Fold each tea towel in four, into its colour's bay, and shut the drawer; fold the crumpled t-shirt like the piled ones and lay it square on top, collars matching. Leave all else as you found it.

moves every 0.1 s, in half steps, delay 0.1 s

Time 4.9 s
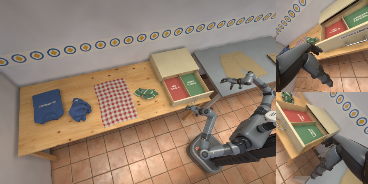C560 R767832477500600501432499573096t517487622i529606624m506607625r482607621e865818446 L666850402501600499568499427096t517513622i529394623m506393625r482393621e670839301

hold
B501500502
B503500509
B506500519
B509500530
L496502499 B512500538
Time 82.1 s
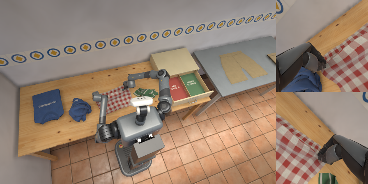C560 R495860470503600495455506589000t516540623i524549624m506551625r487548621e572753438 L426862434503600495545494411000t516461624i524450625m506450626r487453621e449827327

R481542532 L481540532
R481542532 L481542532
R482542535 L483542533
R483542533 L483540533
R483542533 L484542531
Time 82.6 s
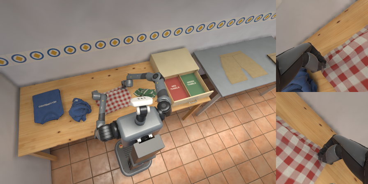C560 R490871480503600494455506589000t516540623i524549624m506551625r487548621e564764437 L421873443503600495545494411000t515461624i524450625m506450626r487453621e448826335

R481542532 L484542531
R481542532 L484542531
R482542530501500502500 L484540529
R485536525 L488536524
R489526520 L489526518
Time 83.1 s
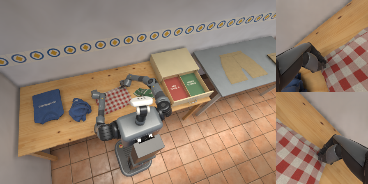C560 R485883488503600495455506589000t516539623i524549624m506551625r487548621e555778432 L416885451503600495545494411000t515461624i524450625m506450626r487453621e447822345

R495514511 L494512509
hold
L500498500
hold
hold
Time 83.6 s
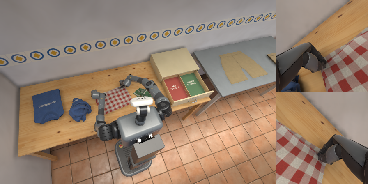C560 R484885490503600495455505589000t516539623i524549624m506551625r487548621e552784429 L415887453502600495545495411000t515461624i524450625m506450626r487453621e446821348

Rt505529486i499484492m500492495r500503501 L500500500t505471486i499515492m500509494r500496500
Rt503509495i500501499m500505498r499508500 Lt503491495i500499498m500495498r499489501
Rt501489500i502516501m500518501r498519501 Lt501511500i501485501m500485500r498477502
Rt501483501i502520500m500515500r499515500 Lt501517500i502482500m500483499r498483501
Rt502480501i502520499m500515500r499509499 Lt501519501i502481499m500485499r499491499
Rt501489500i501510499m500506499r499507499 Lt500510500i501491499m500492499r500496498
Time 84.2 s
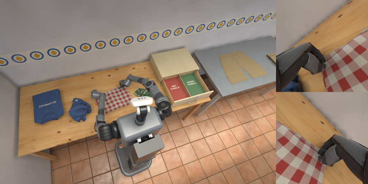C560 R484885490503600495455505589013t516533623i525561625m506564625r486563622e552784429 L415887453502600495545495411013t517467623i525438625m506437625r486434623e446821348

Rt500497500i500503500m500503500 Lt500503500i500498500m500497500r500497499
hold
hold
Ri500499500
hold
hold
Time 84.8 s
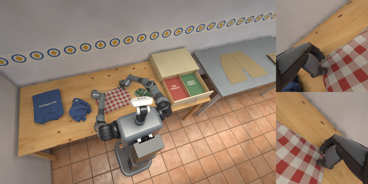C560 R484885490503600495455505589031t517523624i526570625m506570625r485570621e552784429 L415887453502600495545495411031t517477623i526430625m506430625r485430621e446821348

R500484500t500499500i500501500m500501500r500501500 L500484500t500501500i500498500m500499500r500498500
R500466500t500494500i501506500m500507500r499507500 L500466500t500507500i501493500m500493500r499492500
R500450500t500488500i501512500m500512500r499512500 L500450500t500512500i501488500m500488500r499488500
R501444498r499511500 L502444499
R501442496500506500500 L503442497500506500500
R504446493500514500500 L503446497500514500500r500498500
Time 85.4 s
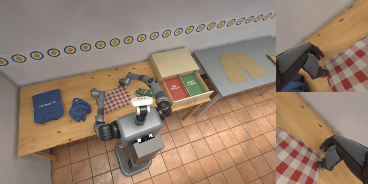C560 R484876490502600496455505589050t517514624i527580625m506580625r484580621e555775433 L415878453502600495545495411050t517486623i527420625m506420625r484420621e445821347

R504448485501516498500 L505450497502516501500i500499500e477498486
R506450479502516499500 L506452493502516501500e479498484
R508452469502516501500 L511452490502516501500e484498483
R510454461502516501500 L513452489502516501500e487498486
R512456454502516501500 L516456488502516501500
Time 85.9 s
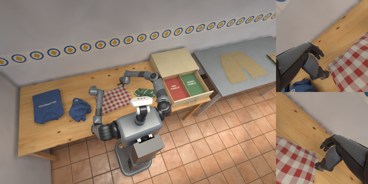C560 R485862485501600497468504595054t517511624i527582625m506582625r484582621e559761437 L417864451501600497532497405055t517489623i527418625m506418625r484418621e441821343

R514460448502518499500 L516460486502516501500
R515462442501518498500 L519462484502518501500
R515464436500516500500e506460500 L519464482502518501500
R517466428502516501500 L522466481500516500500
R518472424502516499500 L524470481500514500500
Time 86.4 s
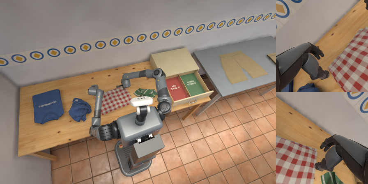C560 R489851471500600498483502599054t517511624i527582625m506582625r484582621e563749437 L422853448500600499517499401055t517489623i527418625m506418625r484418621e438821338

R516478434501514498500 L521476483502512501500
R511486449500510500500 L516486488502510499500
R505494472 L508494494501506498500
R501498490 L502498499
hold
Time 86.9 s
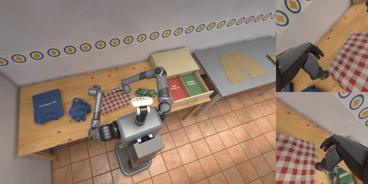C560 R492846456499600500494500600054t517511624i527582625m506582625r484582621e563743437 L426848444500600500507500400055t517489623i527418625m506418625r484418621e437822334

hold
hold
Le475486493
Le450472487
Le440466486
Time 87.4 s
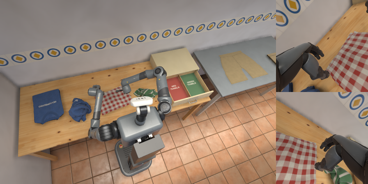C560 R492846456500600500493500600054t517511624i527582625m506582625r484582621e563743437 L426848444500600500507500400055t517489623i527418625m506418625r484418621e435820334

R500502500 Le441464488
L500500500e444460491
R500500500500502500500t500503500i500497500m500497500r500497500 L501498502500502500500t500496500i500503500m500503500r500503500e452458495
R500498492500508500500t500505500i500498500m500499500 L509500506500508500500t500495500i500502500m500501500e470470504
R498498483500514500500t501512499i500494500m500497499 L514498516500514500500t501487499i500507499m500503499e488484515
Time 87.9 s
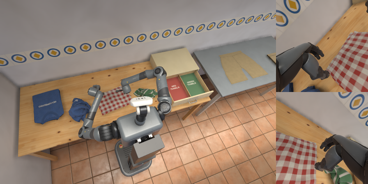C560 R492846456500600500494500600054t517512624i527582625m506582625r484582621e563743437 L426848444499600500506500400054t517489623i527418625m506418625r484418621e420810331

R494500476501522498500t500503500i500498500m500499500 L522498525500522500500t500498500i500501500m500501500
R492500469501528498500t500498500m500499500 L529496532500528500500t500502500m500501500
R490500468500530500500i500501500 L531498533500530500500
R490500468500530500500 L529498531500530500500m500501500
R490500468500530500500 L530498529501530498500
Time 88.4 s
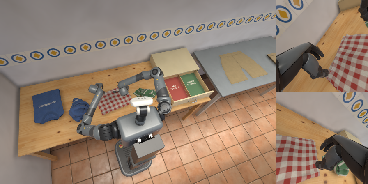C560 R490846449500600500515500599047t517516624i526578625m506580625r484580621e557746436 L432847451499600500485500401047t517484623i526421625m506420624r484420621e418806339

R489500470500530500500 L528498528501530498500
R487500472500530500500 L526498526500530500500
R487500472499530498500 L526498526500530500500
R487500472501530498500 L527498524500530500500
R486500474502530501500 L525498521500530500500
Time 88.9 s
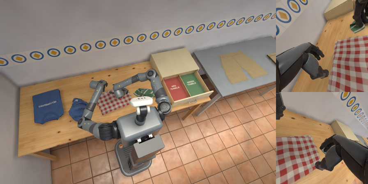C560 R487846441500600499542501591048t517514624i526578625m506580625r484580621e548750435 L440847458500600500458500409048t517485623i526421625m506421624r484420621e419802349

R484500475502530501500 L524500519501530498500
R484498475500530500500 L522500518499530498500
R484500475502530501500 L520500520498530499500
R481500476502530501500 L522500520498530499500
R481500476502530501500 L520500518499530498500
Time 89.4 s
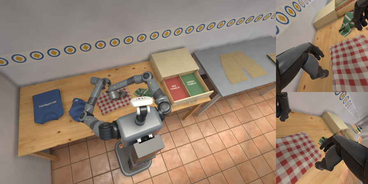C560 R483846434500600501566500575048t517514624i526578625m506580625r484580621e540756432 L446847464501600499434500425048t517486623i526421625m506421624r484420621e422798359

R481500476502530501500 L521502516499530498500
R481500478501530502500 L519502513500530500500
R481500478501528502500 L517502513500530500500
R484500483502524501500 L514500510498524499500
R487500488502518501500 L512500507498518499500
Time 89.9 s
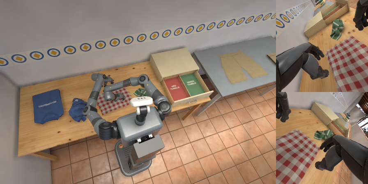C560 R478846428499600502584500554048t517514624i526578625m506580625r484580621e533761427 L452848468502600498416500446048t517486623i526421625m506421624r484420621e428793371

R493500494
R499500498500502500500
R501500498 L501500498500500500500
hold
L500500500
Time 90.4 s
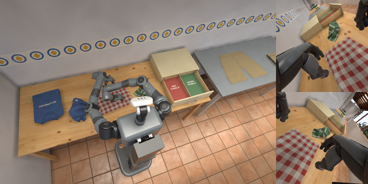C560 R476846427499600503589499546048t517514624i526578625m506580625r484580621e530763426 L453848469502600497411500454048t517486623i526421625m506421624r484420621e431791374

R500508500e500506500 L500506500e498506499
R500520500e500518500 L500518500e498518499
R500530500e500532500 L500530500e498532499
R500540500e500542500 L498542501e500540500
R500552500e498548499 L500552500e502546501
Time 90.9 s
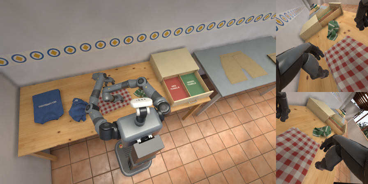C560 R476852426499600503588499547048t517514624i526578625m506580625r484580621e530766426 L453853469502600497411500454048t517486623i526421625m506421624r484420621e431794374

R500554500e499550498 L500554500e502546501
R500550500e498548499 L500550500e502546501
R500544500e500544500 L500544500e500546500
R500544500e500544500 L501544498e500546500
R500542500e500544500 L500542500e500544500
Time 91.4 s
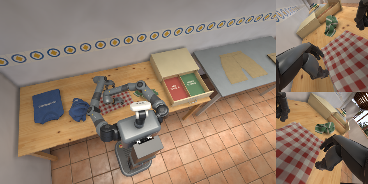C560 R476865427499600503588499547048t517514624i526578625m506580625r484580621e530779425 L453866469502600497411500454048t517486623i526421625m506421624r484420621e431807374

R500544500e500544500 L500544500e500544500
R500544500e500544500 L500544500e500544500
R500542500e500544500 L500544500e500544500
R501542498e500544500 L500542500e500544500
R501542498e500542500 L502542499e498544499
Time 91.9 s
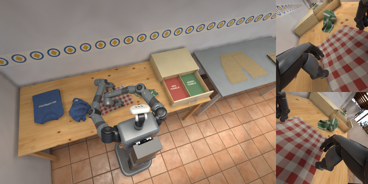C560 R476877427499600503588499547048t517514624i526578625m506580625r484580621e530791425 L453878469502600497411500453048t517486623i526421625m506421624r484420621e431819374

R500538500e502540501 L501536498e497542497
R500528500e503534503 L500526500e496538499
R500514500 L500514500e498522499
hold
hold
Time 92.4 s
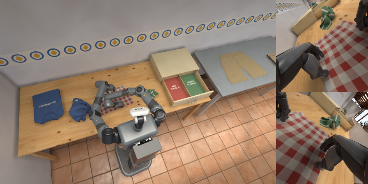C560 R476884427499600503588499547048t517514624i526578625m506580625r484580621e530801426 L453885469502600497411500454048t517486623i526421625m506421624r484420621e431829374

hold
hold
hold
R498508499 L502508501
R495518497 L504518501
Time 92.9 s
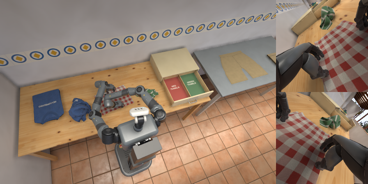C560 R476885427499600503588499547048t517514624i526578625m506580625r484580621e530800426 L453886469502600497411500454048t517486623i526421625m506421624r484420621e431828374

R495520497 L506522502
R496514499 L504516501
R498508499 L504508501
R500506500 L508504500
R500506500 L508506500
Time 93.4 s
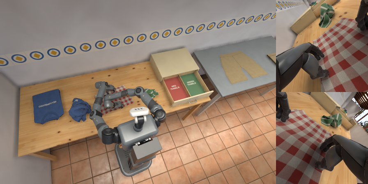C560 R475888426499600503589499547048t517514624i526578625m506580625r484580621e529803424 L453890469502600497412500453048t517486623i526421625m506421624r485421621e432829375

R500506500
L506508502
Lm500499501
Rt500501500 Lt500500501
L504510499m500498501
hold
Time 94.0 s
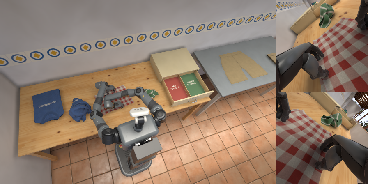C560 R475889426499600503589499547048t517514623i526578625m506579624r484580621e529803424 L453890469502600498412501453048t517486623i526421625m506422624r484421621e433829375

Lm500497501
hold
Lm500497501
Lt500499500i500501500m500498501
Rt499505500i500495500m500495500r500495500 Lt500495500i500505500m500504501r500505500
hold
R498504501 L504512499t500495500i500505500m500505500r500505500
Rt500505500i500495500m500496500r500495500 Lt500495500i500505500m500505500r500505500
Ri500495500m500496500r500495500 Lt500495500i500505500m500505500r500505500
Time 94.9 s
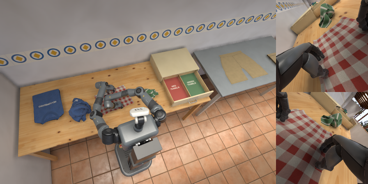C560 R475889426499600503589500547043t517515623i526574625m506575624r485575621e529803424 L454890469502600498412501453041t517483624i526426625m506425625r485425621e433829375

Rm500496500 Li500505500m500505500r500505500
Rt500505500i500495500m500496500r500495500 Lt500494499i500505500m500505500r500505500
R498502501t500506500i500495500m500496500r500495500 L504514499t500493499i500505500m500505500r500505500
Ri500495500m500496500 Li500505500m500505500r500505500
Rt500506500i500495500m500496500r500495500 Lt500495500i500505500m500505500r500505500
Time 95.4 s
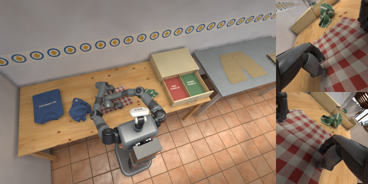C560 R475889426499600503589500546035t517517624i525568625m506569624r486568621e529803425 L454890469502600498412500453029t517478624i525432625m506432624r486433621e433829375

Rt500506500i500495500m500496501r500496500 Lt500496500i499505500m500505500r500505500
Rt500507500i500495500m500496501r500496500 Lt500496500i499505500m500505500r500505500
Rt500507500i499494500m500495500r500495500 Lt500495500i499506500m500504500r500505500
Rt500508500i499494500m500494500 Lt500495500i499506500m500504500r500505500
R496504501500500500500t500508500i499494500m500494500r500495500 Lt500494500i499506500m500505500r500505500
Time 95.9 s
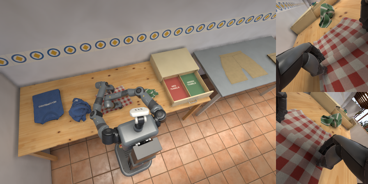C560 R475888426499600503589499546023t516522624i525561625m506563625r486562621e529803425 L454890469502600498412501453017t516473624i525439625m506439624r486440621e433829375

Rt501508500i499494500m500495500r500495500 Lt500494499i499507499r500505500
Ri499494500m500494500r500495500 Lt501494500i499507499m500505500r500505500
Rt501503499i499493499m500494500r500495500 Lt501494500i499507499m500505500r500506500
Ri499492498m500494500r500495500 Li499506499m500505500r501506500
R496502501i500496499m500494500r500495500 L503516497t500498499i500505499m500506500r500505499
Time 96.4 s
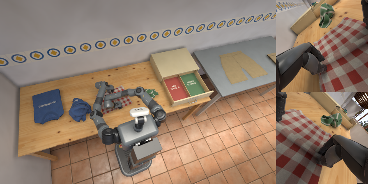C560 R475888426499600503589500546012t517527625i524554626m506555625r487554621e529803425 L454890469502600498412501453006t516468624i524447625m506445625r487447621e433829375

Rm500494499r500495500 Lt501488496i500506498m500503498
R498504501t501519495i499490496m500496497 L504514499t503474490i499513494m500507496
R496506501t503532489i498482492m500493495 Lt505462483i498519490m500509494r500501500
Rt504540483i498477489m500490494r500499500 L504512499t506461482i498520490m500510495
L506510500
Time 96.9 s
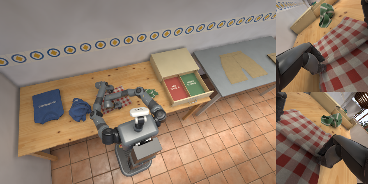C560 R475888426499600503589500546003t518531623i524549624m506551624r487549621e529803424 L453890469501600498412500453001t516466624i524450624m506447624r487451621e433829375

R499506502
Rt503535484i498479489m500490495 Lt506463482i498521490
Rt503536484i498478489m500489495 L508510500m500511495
R499508502 Li498522489m500512494
L506508502t506462482
Rt503537483m500488494
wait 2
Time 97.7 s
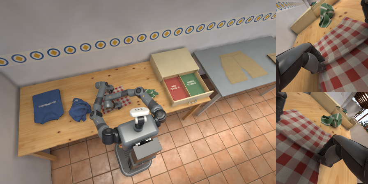C560 R475888426499600503589500546000t519532623i524549624m506549625r487548621e529803424 L453890469502600497412500453000t515465624i524450625m506447625r487451621e433829375

R499494502 L506496502
R499478502 L506480502
R498458501t503537483 L504462501m500512494
R498442499 L503446497
R499436498 L503440497
R500438500m500488494e499444504 L503440497
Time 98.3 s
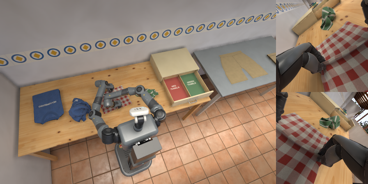C560 R475881426499600503589499546000t519533623i524549625m506549625r487548621e530798426 L454882469502600497412500453000t515465624i524450625m506447625r487451622e430828374

R502442501e494432498 L502440501e491490502
R499442502e497436497 L500440500e485482500
R500440500t503538482e498438493 L500440500
R502440501e502444494 L500440500
R502442501e501442490 L502442499
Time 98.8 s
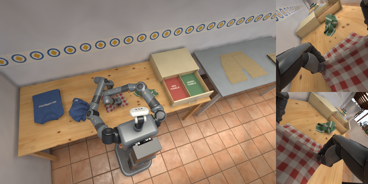C560 R475865426499600503589500546000t519533624i524549625m506548625r487548621e530782426 L454866469502600497411500453000t515465624i524450625m506447625r487451622e426824374

R502444501e503448490 L502442499
R504442499501500498500e506454491 L504442499
R507442498e509448488 L504440499
R509442498m500488493e513450489 L509442498
R511442499e519456493 L511442497
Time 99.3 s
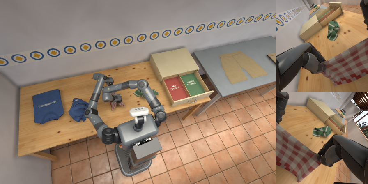C560 R475849426499600503588499547000t519533624i524549625m506548625r487548621e532768423 L455850469502600497411500453000t515465624i524450625m506447625r487451622e424818375

R513442497e518450488 L514442495
R515444498e518450486 L516442496
R518444496e521452485 L518442496
R518444496e522450481 L518444496
R519442497e524452481 L520442495
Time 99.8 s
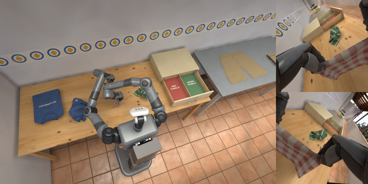C560 R479833425499600503588499547000t519533624i524550625m506548625r487548621e537755420 L458835468502600497411500454000t515465624i524450625m506447625r487451622e424812377

R519442497e524454480 L520442495
R522444495e525454476 L520442495
R520444495e526460480 L522444495
R518454494e524472488 L520454495501500498500
R513466497e516478486 L516466496
